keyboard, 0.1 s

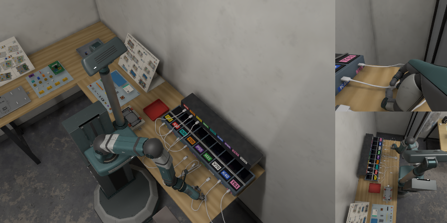R 158 1666 551, 60 74 30, 50 -5 -87, 4, tips 18 33 107, 18 60 108, 6 44 75. Base. Camera 1703, -2 82 57, 100 3 0

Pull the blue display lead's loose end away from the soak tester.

> d8 f7 w13 q1 x3 thumb 0 2 0
